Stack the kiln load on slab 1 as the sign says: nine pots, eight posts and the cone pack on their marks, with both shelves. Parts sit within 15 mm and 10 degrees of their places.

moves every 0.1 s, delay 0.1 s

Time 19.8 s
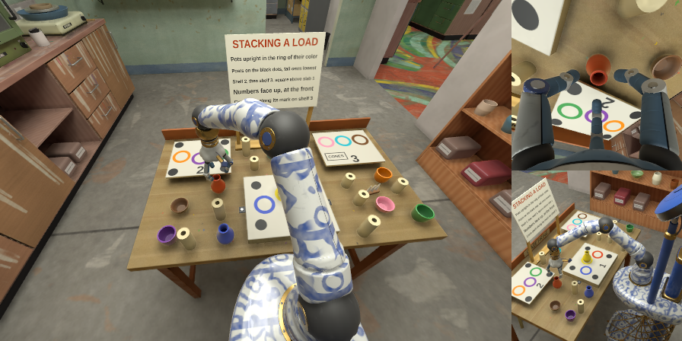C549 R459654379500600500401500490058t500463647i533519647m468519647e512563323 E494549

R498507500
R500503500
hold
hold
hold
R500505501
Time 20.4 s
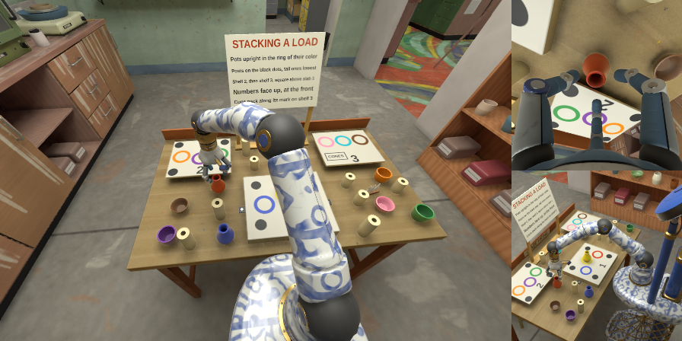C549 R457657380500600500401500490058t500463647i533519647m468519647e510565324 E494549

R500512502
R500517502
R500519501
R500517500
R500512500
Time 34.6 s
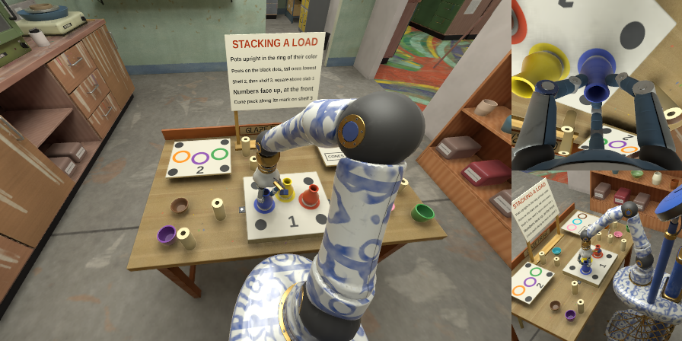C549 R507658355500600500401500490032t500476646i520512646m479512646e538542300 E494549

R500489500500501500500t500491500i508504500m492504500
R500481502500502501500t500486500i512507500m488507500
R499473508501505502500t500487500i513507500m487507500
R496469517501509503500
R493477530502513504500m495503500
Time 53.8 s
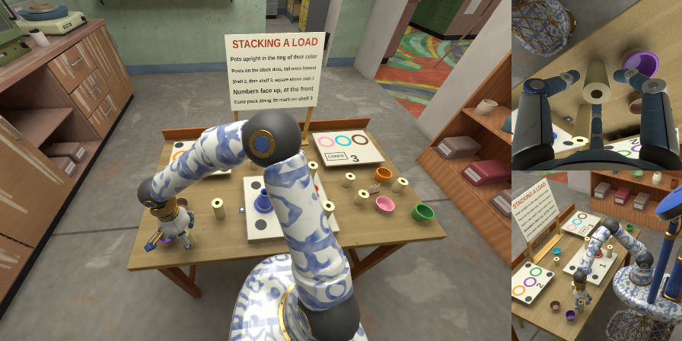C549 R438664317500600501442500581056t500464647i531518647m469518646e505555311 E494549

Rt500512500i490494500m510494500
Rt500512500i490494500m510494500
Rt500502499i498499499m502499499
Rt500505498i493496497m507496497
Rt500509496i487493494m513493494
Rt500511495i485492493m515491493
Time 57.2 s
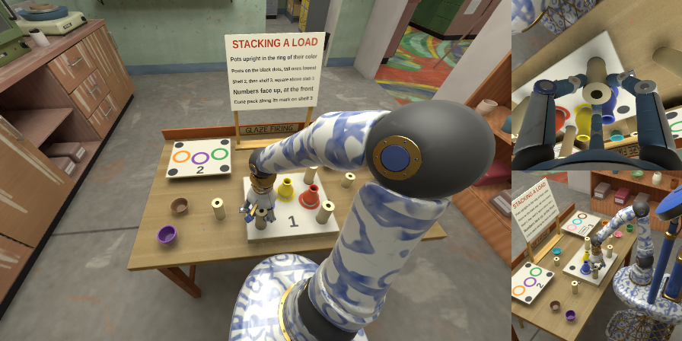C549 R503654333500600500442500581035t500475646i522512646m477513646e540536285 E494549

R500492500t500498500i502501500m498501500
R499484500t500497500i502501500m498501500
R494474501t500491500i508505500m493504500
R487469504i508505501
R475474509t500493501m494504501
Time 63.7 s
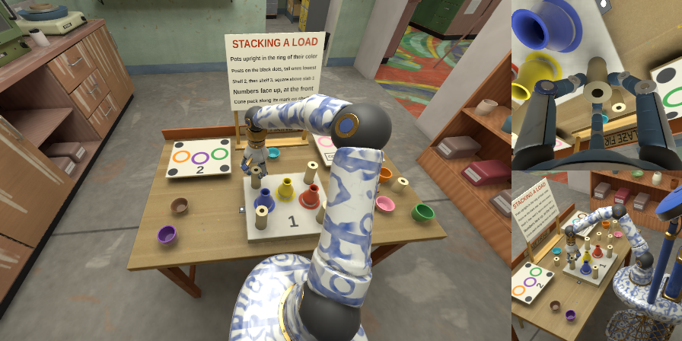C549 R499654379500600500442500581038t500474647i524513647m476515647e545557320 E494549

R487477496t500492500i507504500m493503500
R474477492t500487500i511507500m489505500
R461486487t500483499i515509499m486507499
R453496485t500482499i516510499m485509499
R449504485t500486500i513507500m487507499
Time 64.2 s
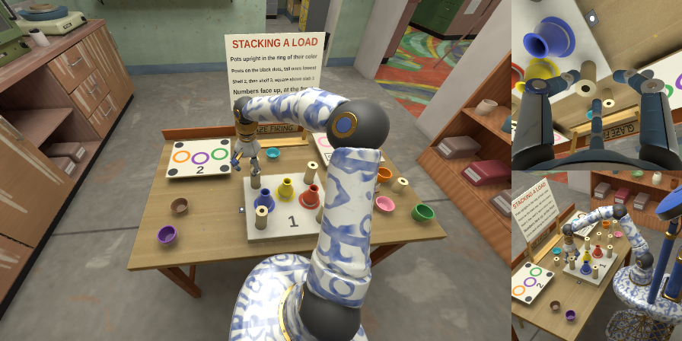C549 R489644376500600500442500581061t500461647i533519647m466520647e540555318 E494549

R449509485
R450511485t500496500i504502500e473512511
R451512485
R450512484
R450513484
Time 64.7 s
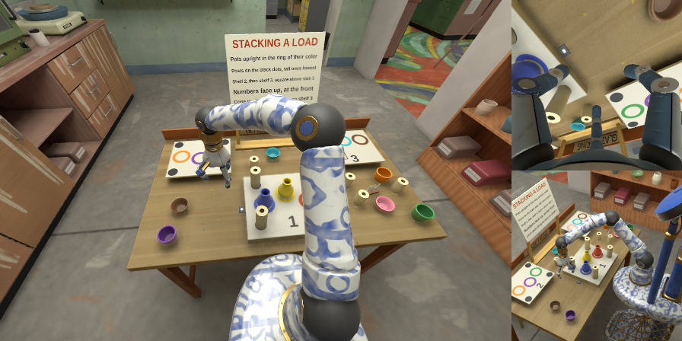C549 R462649368501600500442500581090t500447647i546526647m454526646e525559323 E494549

R451513485
R451514485500500501500
R452517485
R454520485e466524504
R460524488
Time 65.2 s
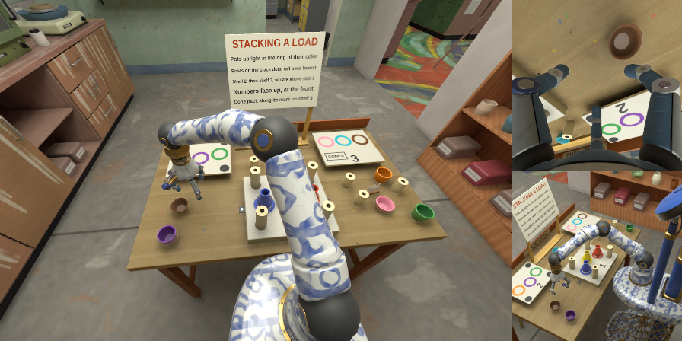C549 R436656359500600500442501581090t500447646i546526646m454526646e506568325 E494549

R467526490
R479523494
R489519497
R496512499
R499507499
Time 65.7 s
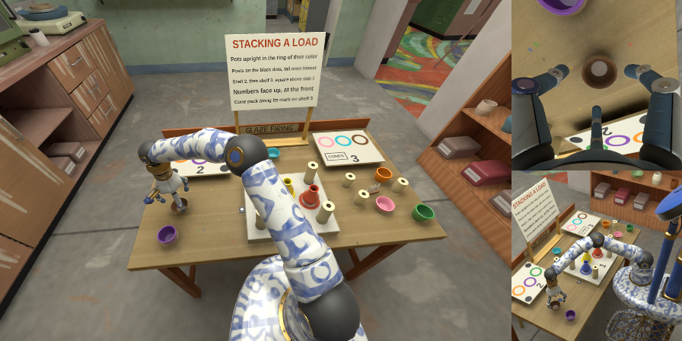C549 R422668355500600500442500581090t500447646i546526646m454526646e493580326 E494549

hold
hold
R500500501
R500500500
R500501500
R499507501
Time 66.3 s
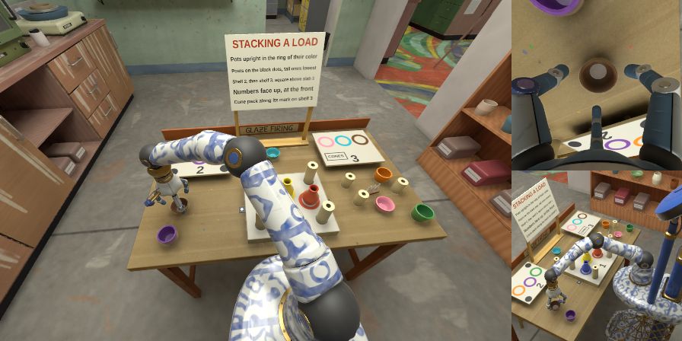C549 R421671355500600500442500581090t500447646i546526646m454526646e493580326 E494549

R498515502
R498519501
R500519501
R500513500
R500508500
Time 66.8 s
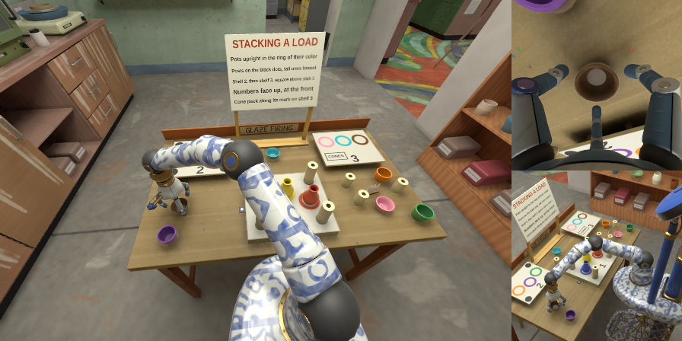C549 R421678355500600500442500581090t500447646i546526646m454526646e491584327 E494549

hold
hold
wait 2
Rt500503500i497499500m503499500
Rt500509500i492496500m508496500
Rt500512500i489494500m511494500
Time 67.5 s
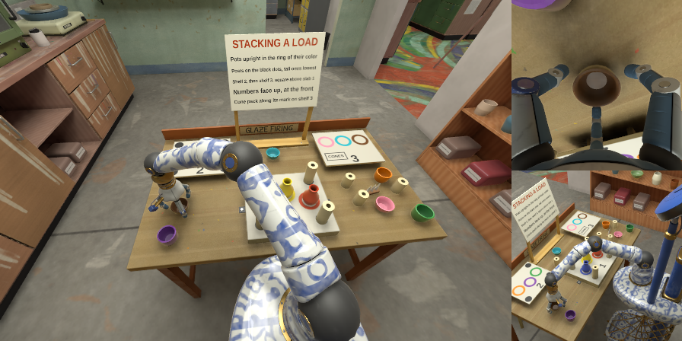C549 R421680355500600500442500581090t500447646i546526646m454526646e490585327 E494549

Rt500512500i490494500m510494500
Rt500512500i490494500m510494500
Rt500502500i497498500m503498500
Rt500505499i493496499m507496499
Rt500509497i487492496m513492496
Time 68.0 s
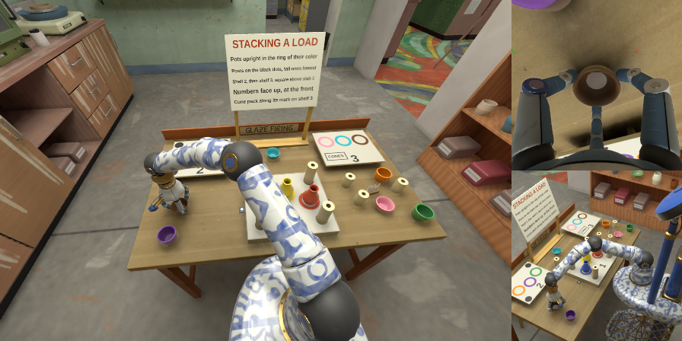C549 R421680355500600500442500581064t500460647i535520647m465520647e490585327 E494549

R500499500t500512496i484491495m516491495
R501491500t500511497
R503482500
R514476500
R526474500e526475501
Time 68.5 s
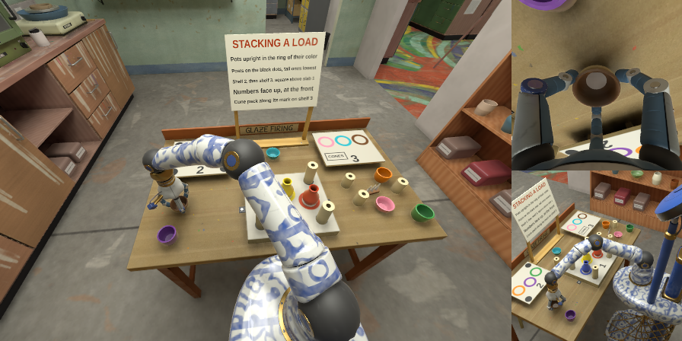C549 R423674356500600500442500581061t500462646i534519646m466519646e493581327 E494549

R539479500
R548488501
R552496501
R553501501
R551507501e535486499
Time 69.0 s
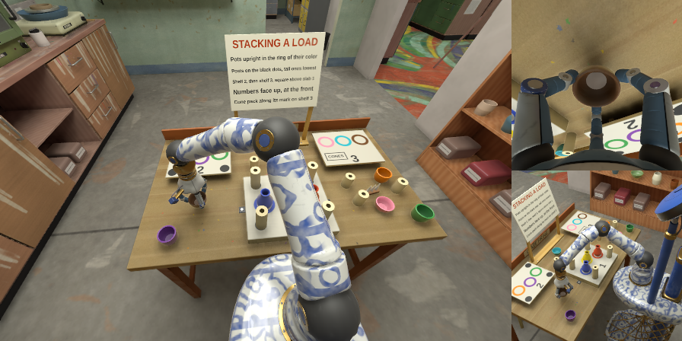C549 R444668356499600501442499581061t500462646i534519646m466519646e509569326 E494549

R546513501
R533518501
R521521501
R509519500
R504515500
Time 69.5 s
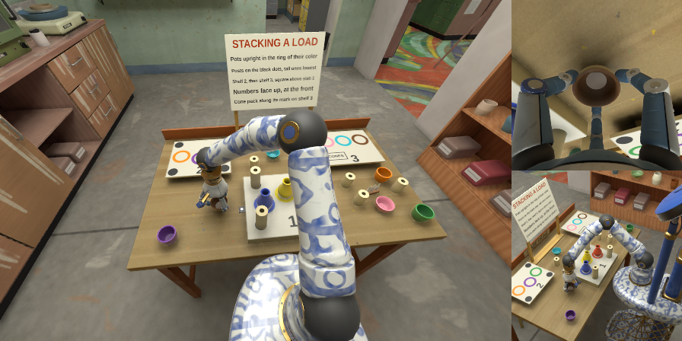C549 R462677356500600500442500581061t500462646i534519646m466519646e521565327 E494549

R501510500
R500506500
hold
R500501500
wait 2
R500500500t500508498i489494497m511495497
Rt500503499i496498499m504498499
R500499500t500499500i501500500m499500500
Rt500499500i501501500m499500500
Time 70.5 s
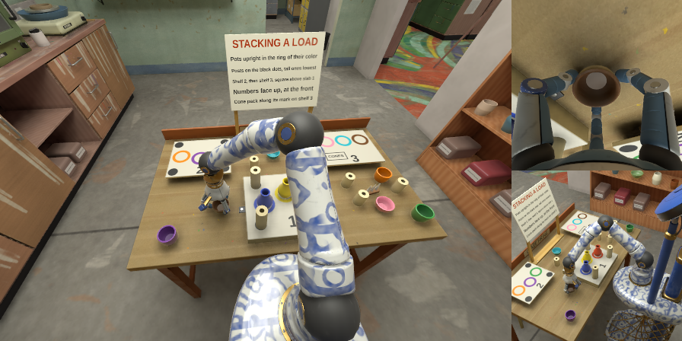C549 R462680356500600500442500581063t500461646i535520646m465519646e520567328 E494549

R500498500t500498500i501501500m499501500
R500496500t500498500i502501500m498501500
R499490500t500494500i505503500m495503500
R498483500t500489500i509505500m491506500
R491473499
R483466498
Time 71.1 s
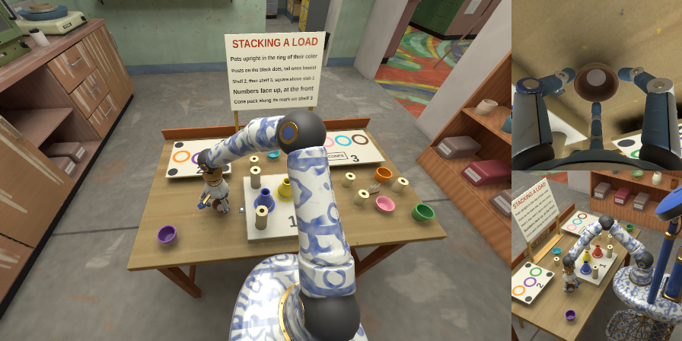C549 R462676356500600500442500581075t500454646i539523646m460522646e521565327 E494549

R474463497i503502500e492493493
R468463496e487497495
R464465496t500499501
R462467496
R464470496
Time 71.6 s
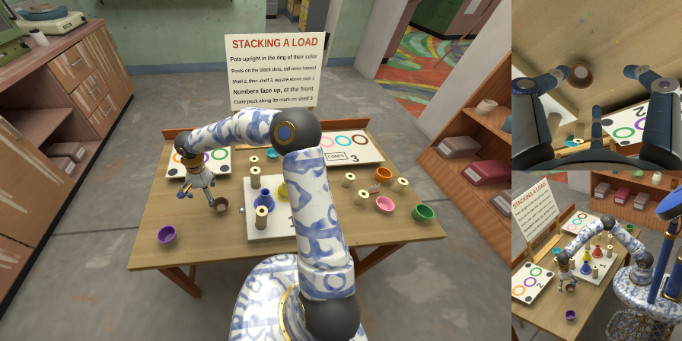C549 R448657355500600500442500581088t500448646i545526646m455526646e516561323 E494549

R470475497
R477481498
R484487498
R491492499
R495496500
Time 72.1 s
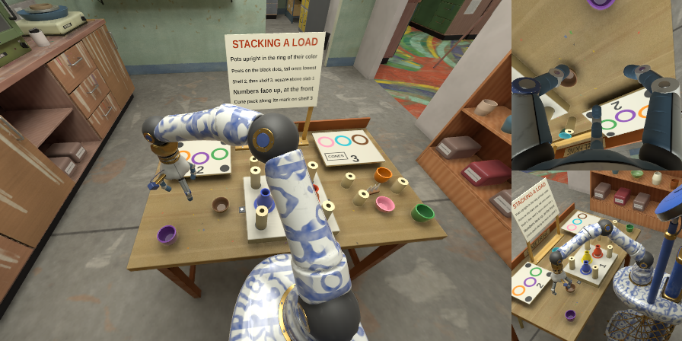C549 R434645353500600500442500581088t500447647i545526646m455526646e506563321 E494549

hold
R500499500
hold
hold
R500501500
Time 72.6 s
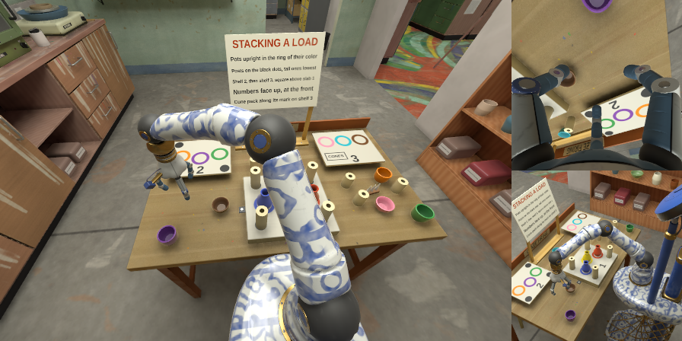C549 R433644353500600500442500581088t500447647i545526646m455526646e505563321 E494549

R502505502501498498500
R508516506505493493500
R515530512510486487500
R522541518515478479500
R529546525519471472500e468512492
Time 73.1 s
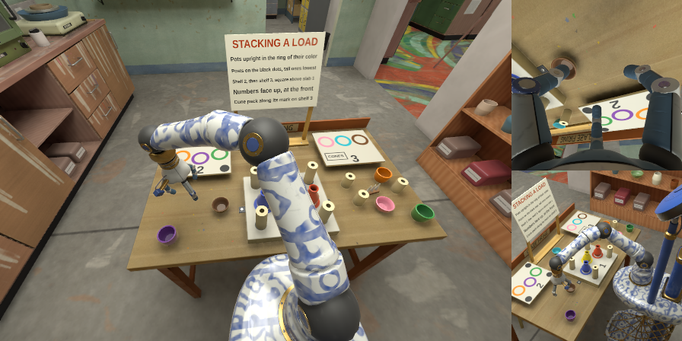C549 R439655359516598514428502569088t500447647i545526646m455526646e500567321 E494549

R532544531522463465500e462513486
R530533536522456460500e458515482
R522520538522451455500e456517477
R510506537522449451500e456518472
R495494531521449449500e458517467
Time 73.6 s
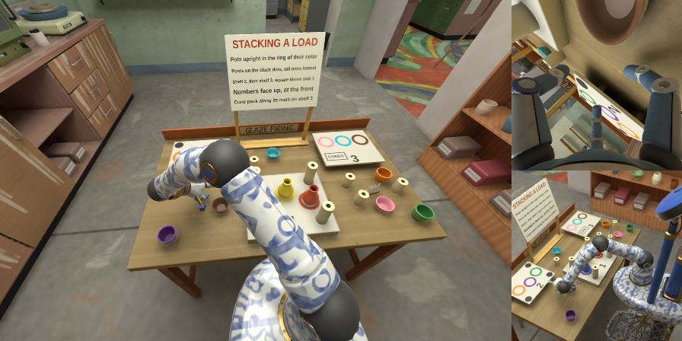C549 R452670377541563566411543514088t500447647i545526646m455526646e484573314 E494549

R483486523519452448500e461517465
R474482514518457451500e467515464
R471482505516463457500e473513466
R472485499514471464500e479511471
R478489497511479472500e485508478
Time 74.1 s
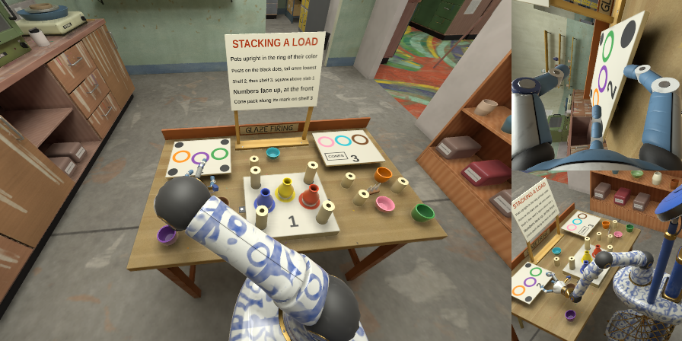C549 R440661386505514599477597488088t500447647i545526646m455526646e466580297 E494549

R486494497507487482500e491506486
R493497498503494492500e496502493
R498499499501498498500
hold
hold
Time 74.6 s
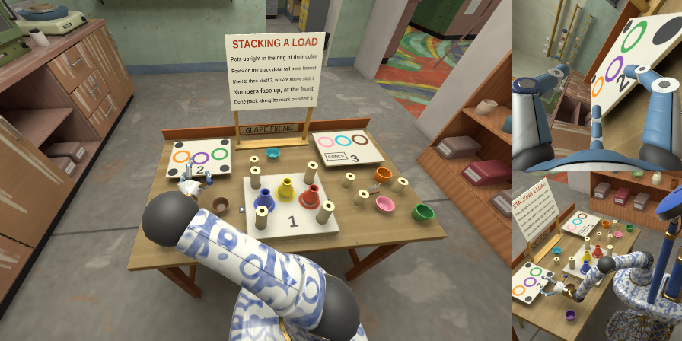C549 R435658385490506599501600494088t500447647i545526646m455526646e461583290 E494549

Rt500504500i505503501m496502501
Rt500525500m495503501
Rt500522501i504502500
Rt500521501
Rt500516499
hold
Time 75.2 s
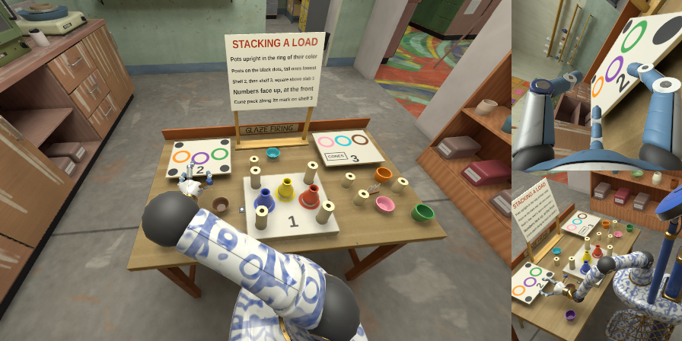C549 R435658385490505599501600495079t500471648i550529647m451529647e461583290 E494549

hold
hold
hold
R501508500
R500518501
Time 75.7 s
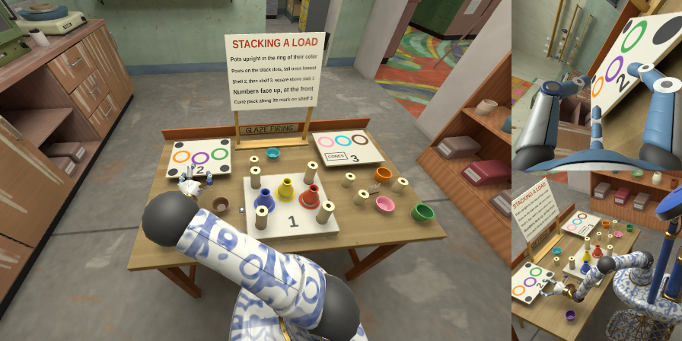C549 R435658385490505599501600495073t500481647i550529647m450529647e461584291 E494549

R500529501
R500534502
R500529506
R499519512
R498509519
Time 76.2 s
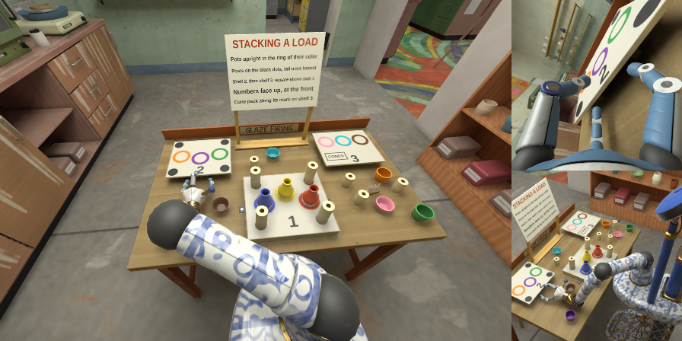C549 R434673387491505599501600495073t500481647i550529647m450529647e458597295 E494549

R498502524
R498498524
R499496519
R499491510
R500487502
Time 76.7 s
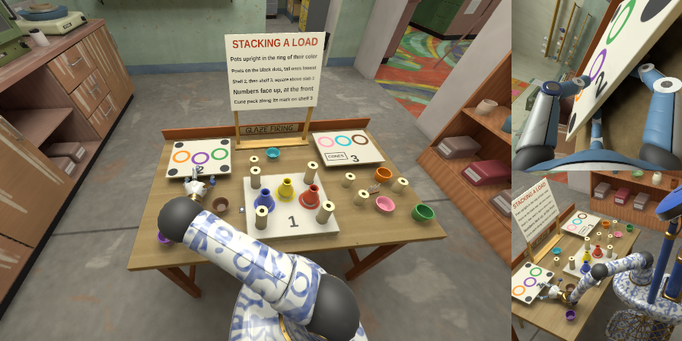C549 R433674398491505599501600495073t500481647i550529647m450529647e459600299 E494549

R501490493
R501495487501500501500m499499499
R501498484i501498500m499497499
R502499484i501496501m498495499
R502498484500500500500i501495501m498493499
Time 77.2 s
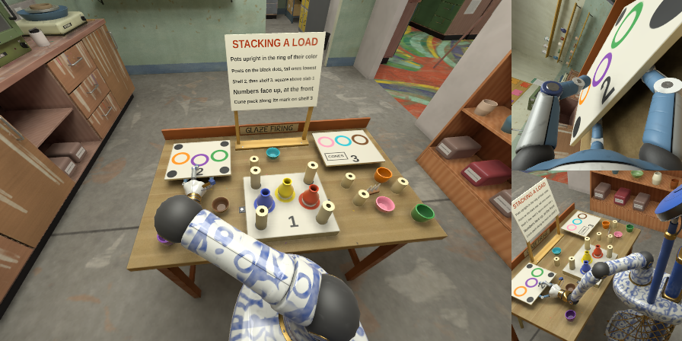C549 R434670393490505599500600495075t500481647i550530646m450531646e459595296 E494549

R502498484i501494500m499492499
R502499485m499492500
R501502486
R501507491
R501510496
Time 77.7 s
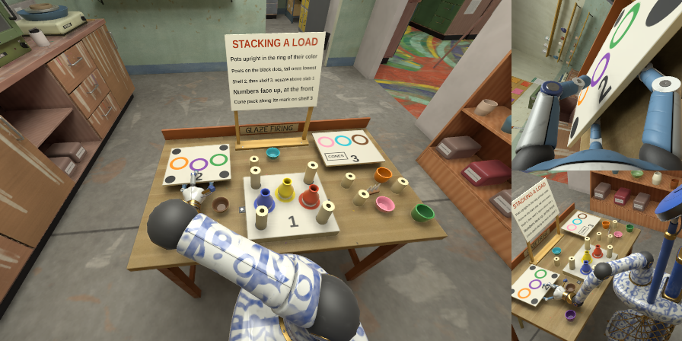C549 R434670386490505599500600495072t500481647i550526647m449526646e458594293 E494549

R500509500
R500506500i500504500m501505501
R501504500m502511501
Rm501507501
R500500500m500501500
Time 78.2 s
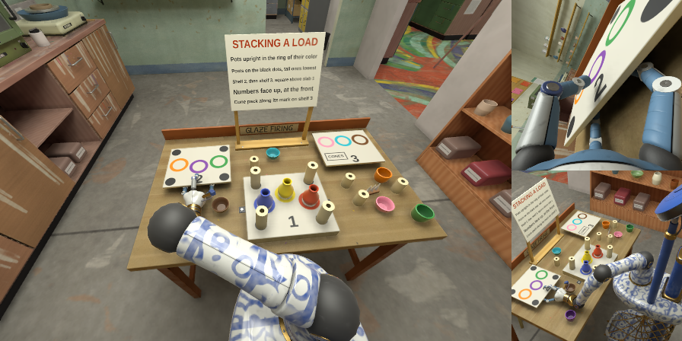C549 R435674385490505599500600495073t500481647i550527647m450528647e457597293 E494549

hold
R500500501
R499500509
R499500518
R498500524
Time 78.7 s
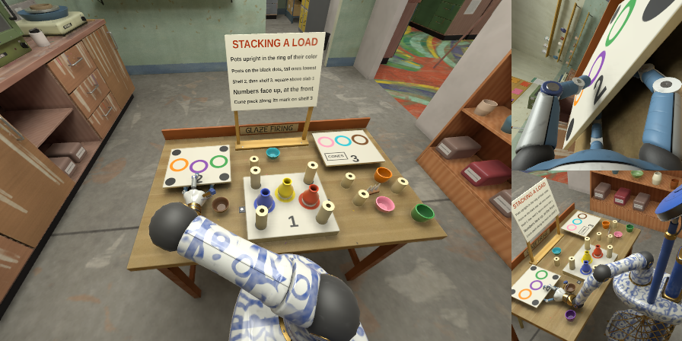C549 R434674389491505599500600495074t500481647i550529647m450529647e458598295 E494549

R498499526
R498498522501500500500
R498497515502500500500
R500495506504500500500
R501493501506499501500m500499499
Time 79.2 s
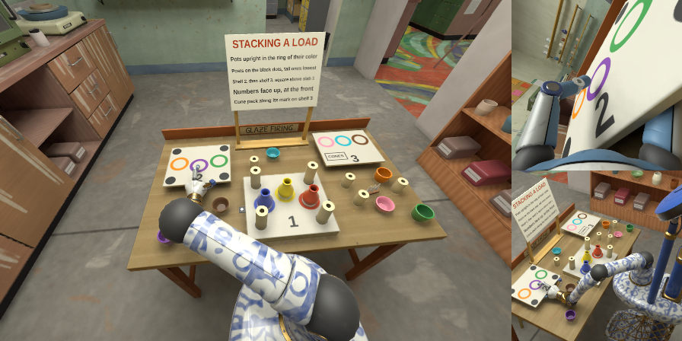C549 R433674398491503600500600497074t500481647i550529647m450529647e459601299 E494549

R500492498507499501500
R500492498507500501500i501500500m500498499
R500494498505500501500
R500495499503500501500i502500499m500498500
Ri502499499m500496501
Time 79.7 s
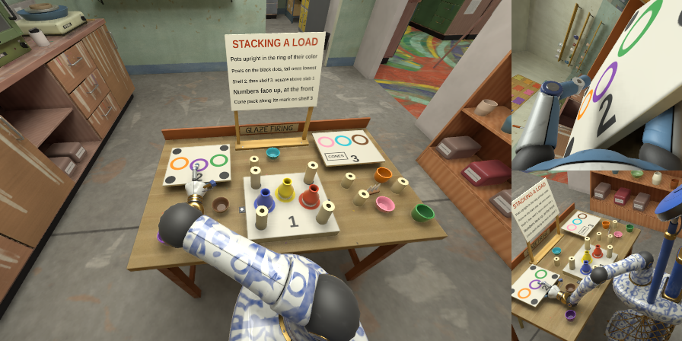C549 R433670398490491599499600509075t500481647i550530647m450531646e458605298 E494549

Ri502497499m500494502
hold
hold
hold
R501498500
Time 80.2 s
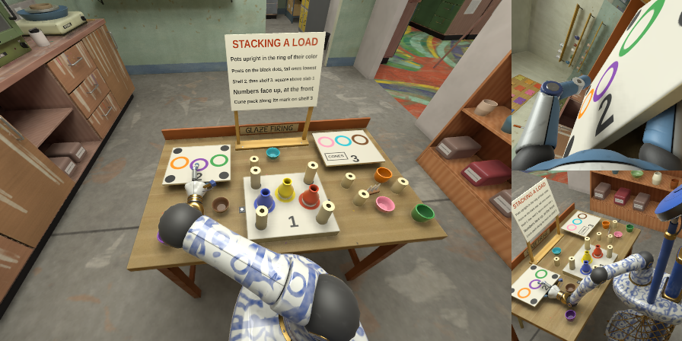C549 R433670398490491599499600509075t500481647i551530646m450530648e458605298 E494549

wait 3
Rt500522493i498499501m499498498
Rt500529484i497498502m499497497
Rt500531475i497498503
Rt500527472i497496503m498494498
Rt500521473i498494502m499492500
